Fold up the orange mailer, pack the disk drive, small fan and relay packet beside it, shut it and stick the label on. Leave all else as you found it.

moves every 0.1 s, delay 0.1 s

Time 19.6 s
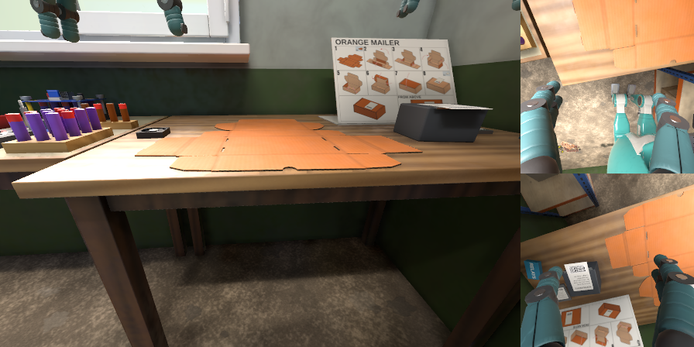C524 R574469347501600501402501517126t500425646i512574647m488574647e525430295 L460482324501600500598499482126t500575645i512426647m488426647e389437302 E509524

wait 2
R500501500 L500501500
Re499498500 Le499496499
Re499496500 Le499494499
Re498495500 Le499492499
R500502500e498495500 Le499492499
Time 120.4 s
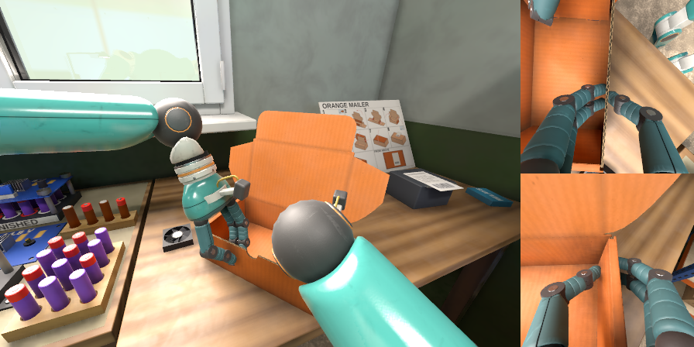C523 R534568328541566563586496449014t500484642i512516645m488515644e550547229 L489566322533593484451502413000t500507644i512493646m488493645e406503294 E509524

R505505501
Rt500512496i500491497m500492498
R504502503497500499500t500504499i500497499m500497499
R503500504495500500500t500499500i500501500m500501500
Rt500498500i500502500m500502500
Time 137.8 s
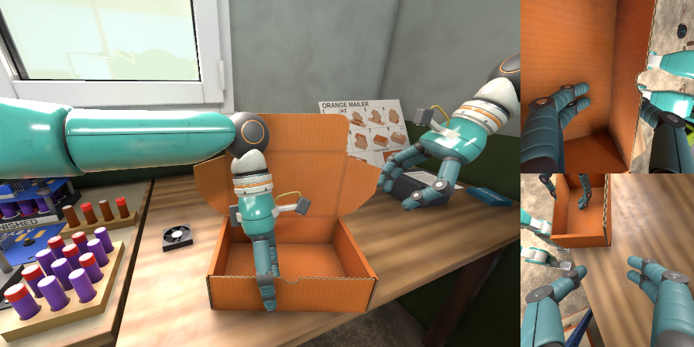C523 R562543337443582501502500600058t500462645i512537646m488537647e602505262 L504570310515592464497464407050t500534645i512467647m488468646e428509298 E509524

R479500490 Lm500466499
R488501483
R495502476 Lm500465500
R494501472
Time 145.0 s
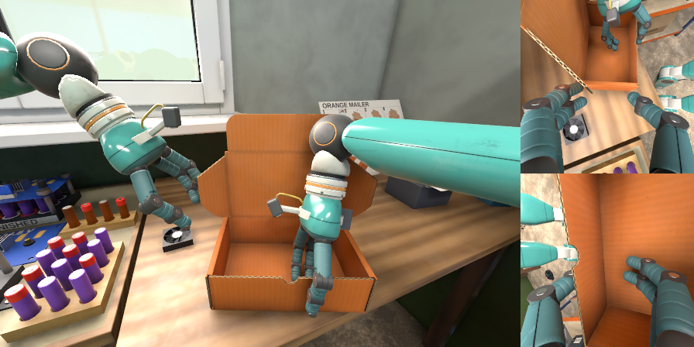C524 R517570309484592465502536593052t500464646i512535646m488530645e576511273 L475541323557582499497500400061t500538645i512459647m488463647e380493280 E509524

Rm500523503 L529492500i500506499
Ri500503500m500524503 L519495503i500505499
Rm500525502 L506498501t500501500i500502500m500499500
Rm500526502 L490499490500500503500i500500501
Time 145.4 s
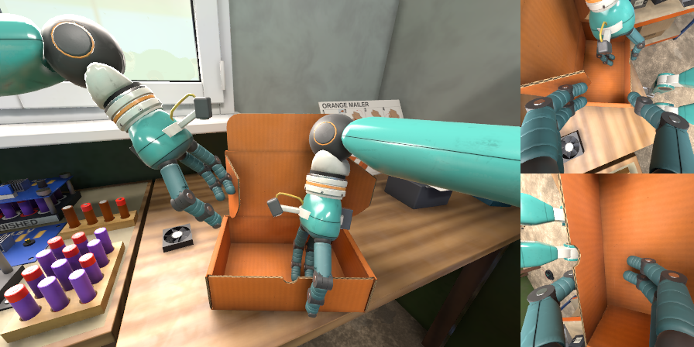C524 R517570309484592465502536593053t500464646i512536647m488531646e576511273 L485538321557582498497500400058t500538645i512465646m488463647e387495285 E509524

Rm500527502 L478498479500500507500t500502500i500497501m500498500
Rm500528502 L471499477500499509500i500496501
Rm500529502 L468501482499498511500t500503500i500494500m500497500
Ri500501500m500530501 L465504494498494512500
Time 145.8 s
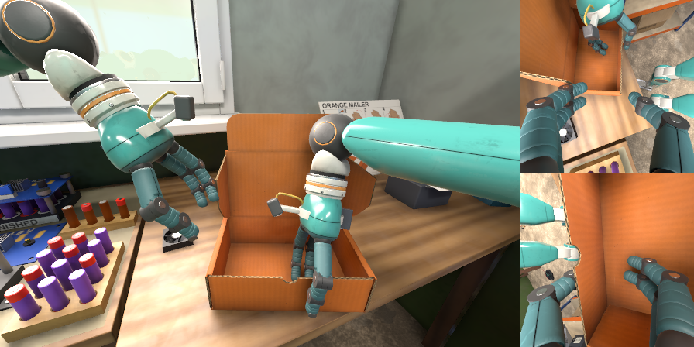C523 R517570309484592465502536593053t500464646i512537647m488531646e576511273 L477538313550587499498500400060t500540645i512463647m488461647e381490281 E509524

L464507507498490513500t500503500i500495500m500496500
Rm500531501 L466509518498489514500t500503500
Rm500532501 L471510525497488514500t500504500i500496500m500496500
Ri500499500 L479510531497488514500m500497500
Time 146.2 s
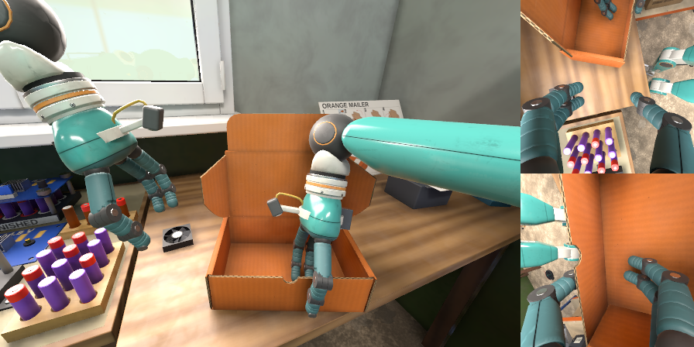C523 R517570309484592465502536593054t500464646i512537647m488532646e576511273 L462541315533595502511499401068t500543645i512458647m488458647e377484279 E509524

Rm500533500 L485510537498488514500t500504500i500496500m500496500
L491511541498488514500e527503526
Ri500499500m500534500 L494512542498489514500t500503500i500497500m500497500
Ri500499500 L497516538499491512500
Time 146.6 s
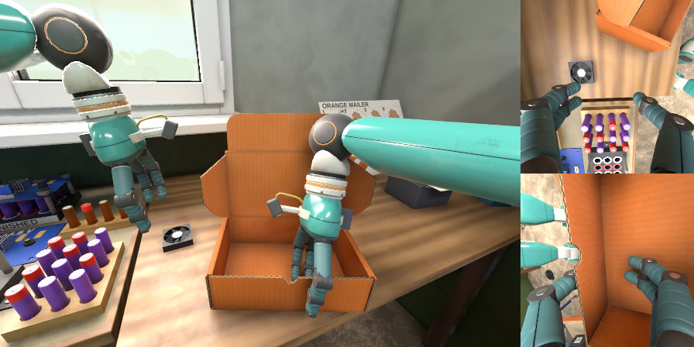C523 R517570309484592465502536593054t500464646i512537647m488532646e576511273 L454545330512599502529499404076t500547645i512454647m488454647e385485287 E509524

L500522530500494508500
Ri500499500m500535499 L503527522500497504500t500501500i500499500m500499500
L505528515
L504518507
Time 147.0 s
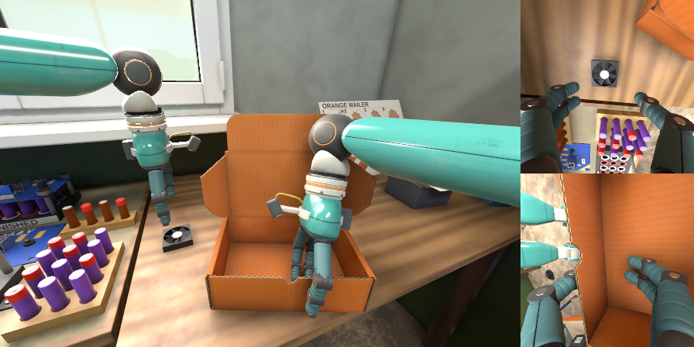C523 R517570309484592465502536593054t500464646i512536647m488532646e576511273 L454554343499600501538501408079t500549645i512453647m488453647e397490294 E509524

Rm500536499
L500501501
hold
L500503501
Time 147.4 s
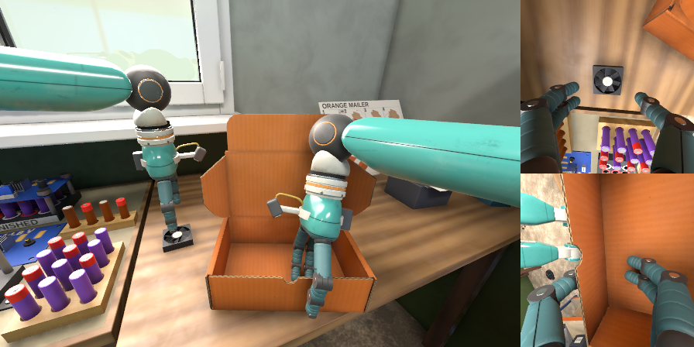C523 R517570309484592465502536593054t500464646i512536647m488533646e576511273 L455558345499600502538502408079t500549645i512452647m488453647e399492295 E509524

Rm500536499 L501511502
L502521502
L501526502
L500525502
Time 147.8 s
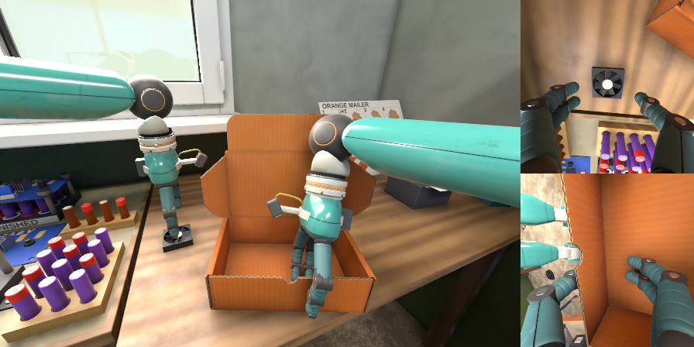C523 R517570309484592465502536593054t500464646i512536647m488533646e576511273 L455563345499600502538502408079t500549645i512452647m488453647e400494295 E509524

L501522501
Rm500537499 L501519501
L500515501
L500511500
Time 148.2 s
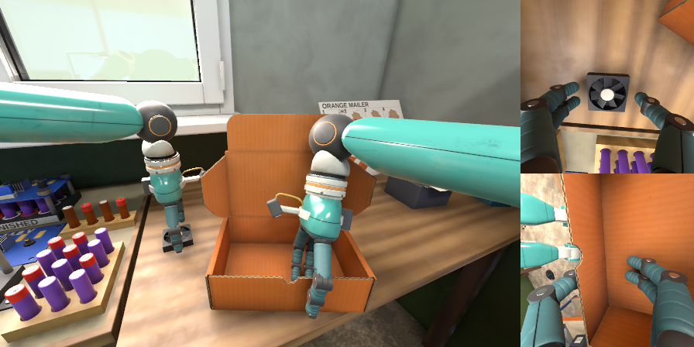C523 R517570309484592465502536593054t500464646i512536647m488533646e576511273 L455572345499600502538502408079t500549645i512452647m488453647e402499294 E509524

Rm500537498 L500506501
L500505501
Rm500537498
hold
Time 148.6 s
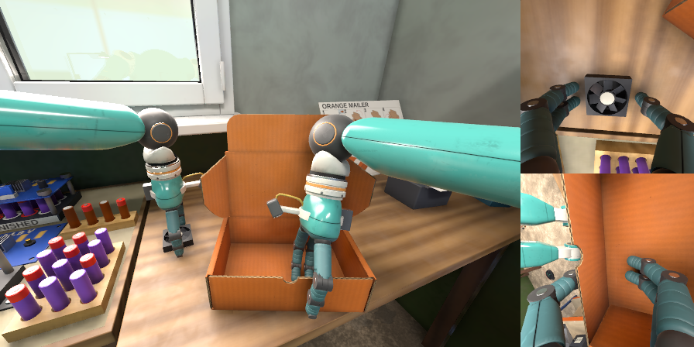C523 R517570309484592465502536593054t500464646i512536647m488534645e576511273 L455574345500600501538501408080t500549645i512453647m488452647e403500294 E509524

hold
L500502500
Rm500536499 L500500500t500495501i500504500m500504500
L500500501t500495500i500505500m500505500
Lt500495500
Rm500536499 Li500505500m500505500
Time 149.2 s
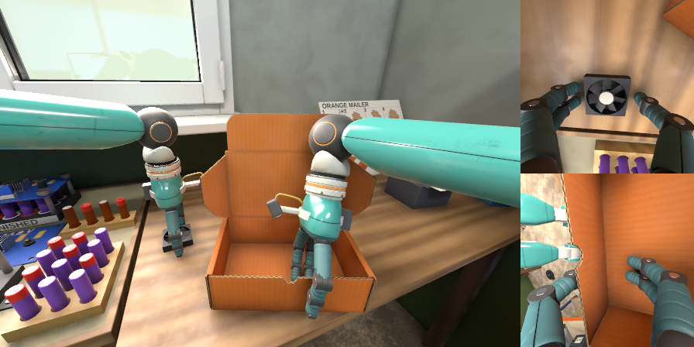C523 R517570309484592465502536593054t500464646i512536647m488534645e576511273 L455574345499600501538501408075t500547646i512455647m488455647e402500294 E509524

Lt500498500i500505500m500505500
Lt500496500i500505500m500505500
Lt500495500i500505500m500505500
Rm500535500 Lt500495500i500505500m500505500
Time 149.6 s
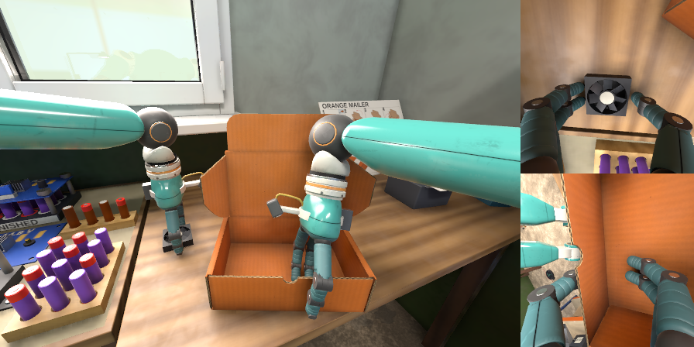C523 R517570309484592465502536593054t500464646i512536647m488534645e576511273 L455574345499600502538502408066t500543645i512460647m488460647e402500294 E509524

Lt500495500i500505500m500505500
Lt500495500i500505500m500505500
Lt500499500i500501500m500501500
Lt500496499i500503499m500503499
Lt500492499i500505499m500505499
Rm500534500 Li500506499m500506499
Lt500491499i500506499m500506499
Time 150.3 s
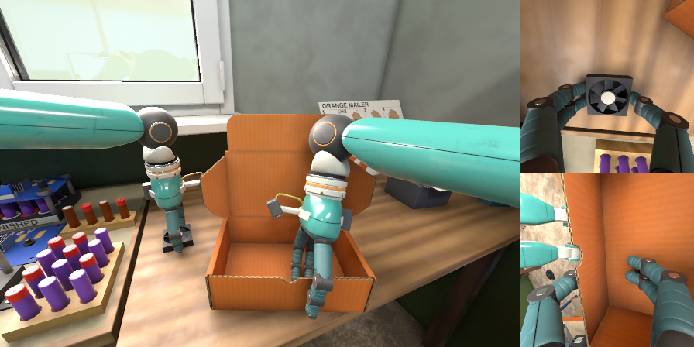C523 R517570309484592465502536593054t500464646i512536647m488534645e576511273 L455574345499600502538502408056t500538645i512465646m488465646e402500294 E509524

hold
Li500507499
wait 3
Rm500533500
L501502501
hold
hold
R502500499499500501500 L500495501
R503489499502501501500 L500487501
R504479499508501503500 L500476501e493485503
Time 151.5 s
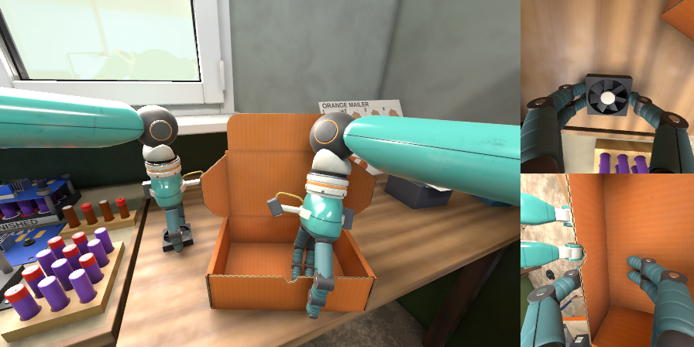C524 R517568308484593466503535594059t500464646i512536647m488543647e577511273 L455572345499600502538502408056t500538645i512465646m488465646e402499294 E509524

R505471496513501504500t500499500i500501500m500509499 L500468499
R509467493516500502500t500505499i500496499m500483501 L501461496
R512469492516499500500t500496500i500504500m500495501 L502460491500500500500
R513474493515498499500i500504500m500490500 L503470480500503500500
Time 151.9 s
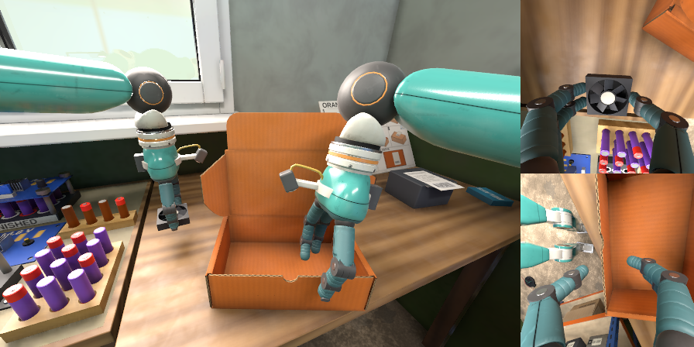C524 R520556307481597486502515599063t500465645i512535646m488555647e589510269 L455557344499600502538503408056t500538645i512465646m488465646e399492295 E509524

R513479493512495498500t500492500i500507500m500488499 L504483468499507500500
R510487495506490499500m500487500 L506493458499509500500
R507494498502485500500t500495500i500505500m500493500 L507499452499509500500
R506498499500483500500 L507501450499509500500
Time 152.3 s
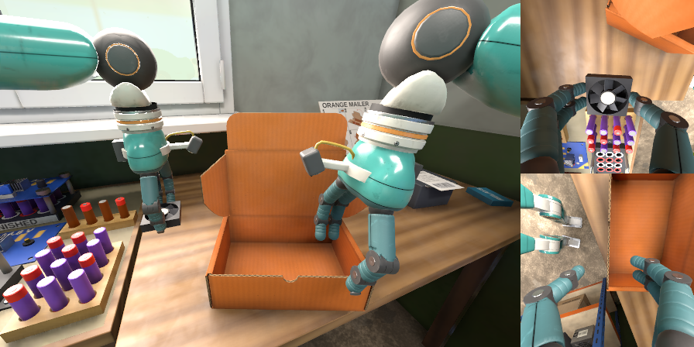C524 R525548305483599499492500600067t500458645i512541646m488544647e598506266 L457550329500600503528503404056t500538645i512465646m488465646e393488292 E509524

R506499498499482500500t500496500i500504500m500502500 L508501451499509500500e491499493
R506499498499482500500 L514501458499509500500
R506499498500482500500t500496500i500504500m500504500 L521501468499509500500
R506499498500482500500 L532501481499509500500
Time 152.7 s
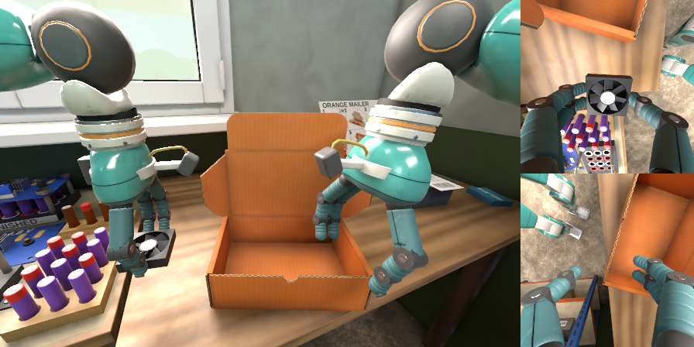C524 R528547304484599494465500594074t500454646i512545646m488545647e599503266 L462550309500600503515503401056t500538645i512465646m488465646e389489289 E509524

R507500498499483500500t500496500i500504500m500504500 L542501492500508500500
R507500498499483501500t500497500i500503500m500504500 L548501499500508500500
R506499498500482501500t500497500i500504500m500504500e504492501 L549501504499507500500
R506499498500482500500t500497500i500504500m500504500 L543502514499506500500
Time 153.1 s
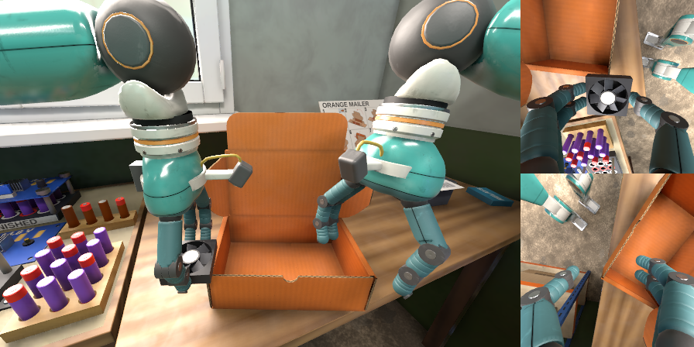C524 R531546303486598490442500581082t500450646i512549647m488549647e601501266 L480550306500600502503502400056t500538645i512465646m488465646e403494296 E509524

R506499498500484500500t500497500 L536502524500504500500
R503500498500490500500 L527503530
L519502531
R500500500 L510502520
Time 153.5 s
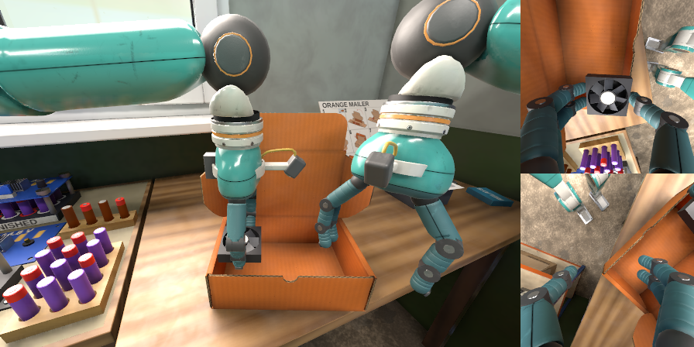C524 R533546302488599488427500568088t500447646i512552647m488552647e602499267 L495551316500600502498502400056t500538645i512465646m488465646e420495302 E509524

L503501507
L500500501
hold
hold
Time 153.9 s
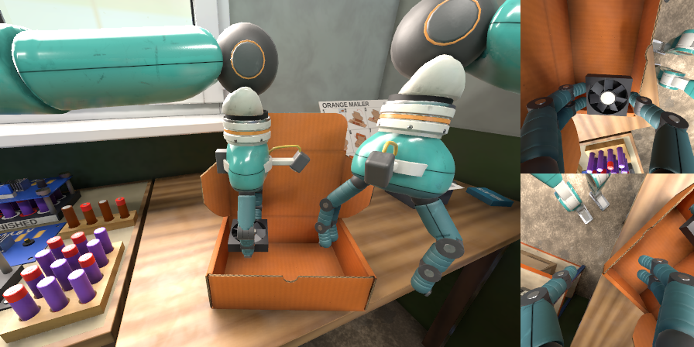C524 R533546302488599488427500569088t500447646i512552647m488552647e602498267 L497551320500600502498502400056t500538645i512465646m488465646e423495303 E509524

hold
R499501499
R499502498 L500500499
hold
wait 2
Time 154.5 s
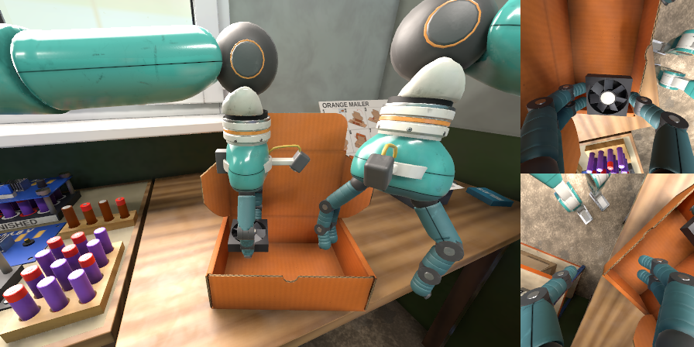C524 R533546301488599488427500569088t500447646i512552647m488552647e602499267 L497551320500600502498502400056t500538645i512465646m488465646e423495303 E509524

L499513504
L499525509
L499532508e503511497
L500533506e503511496
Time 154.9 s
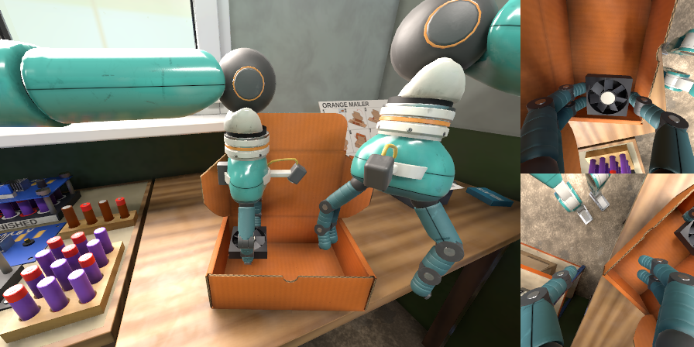C524 R533546301488599487427500569088t500447646i512552647m488552647e602499267 L496558322500600502498502400056t500538645i512465646m488465646e423497302 E509524

L500532503
L500529502
L500523500
R500500500 L500514500t500494499i500505499m500505499
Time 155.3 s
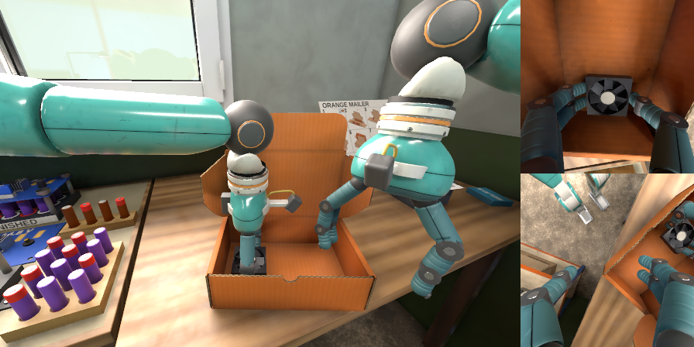C524 R533546302488599488427500569088t500447646i512552647m488552647e602499267 L496571323500600502498502400056t500538645i512465646m488465646e425503300 E509524

L500507500t500498500i500502500m500502500
Lt500501500i500499500m500499500
Lt500502500i500497500m500497500
Lt500504500i500496500m500496500
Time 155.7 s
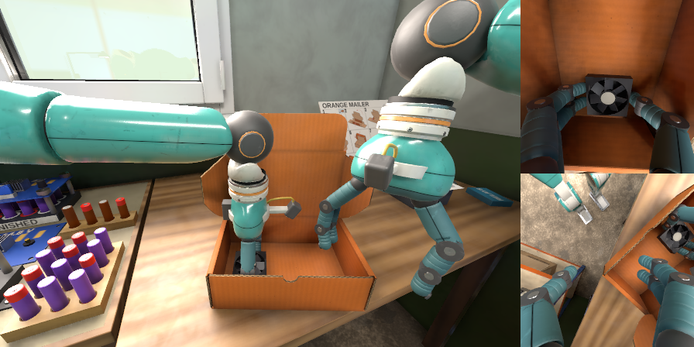C524 R533546302488599488427500569088t500447646i512552647m488552647e602499267 L497573324500600502498502400058t500538645i512464646m488464646e426504300 E509524

Lt500505500i500496500m500496500
L500503499501500500500t500506501i500495500m500496500
Lt500507501i500494500m500496500
Lt500507501i500497500
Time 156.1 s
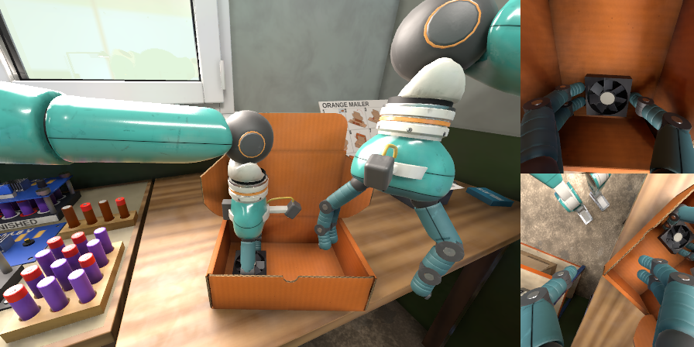C524 R533546301488598487427500569088t500447646i512552647m488552647e602499267 L497573324500600502498502400063t500540645i512459646m488460646e426504300 E509524

Lt500508501i500499500
hold
Lt500508501
Lt500508501
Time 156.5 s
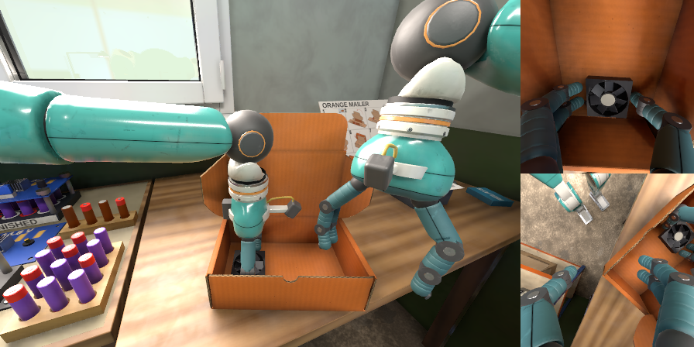C524 R533546301488598487427500569088t500447646i512552647m488552647e602499267 L497573324500600502498502400067t500542645i512457646m488458646e426504300 E509524

hold
Lt500506500
Lt500502500
Lt500501500i500502500m500502500
Lt500495500i500505500m500505500
Lt500492500i500507500m500507500
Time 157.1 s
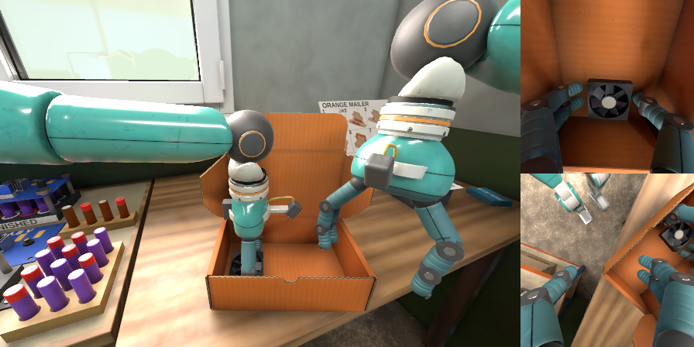C524 R533546302488599487427500569088t500447646i512552647m488552647e602499267 L497573324501600502498502400070t500545645i512458646m488459646e426504300 E509524

L499501499t500498500i500499500m500499500
L499491500
L499479501
L500470500
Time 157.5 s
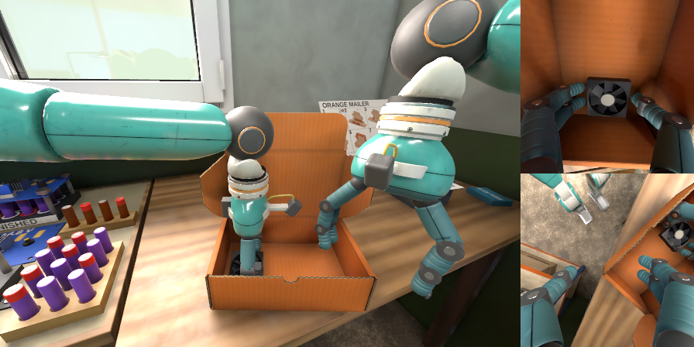C524 R533546301488599487427500569088t500447646i512552647m488552647e602499267 L497570323500600502498502400066t500543645i512459646m488460646e425504300 E509524

L499468497
L499466492
L498466486e492483505
L494470477500501498500
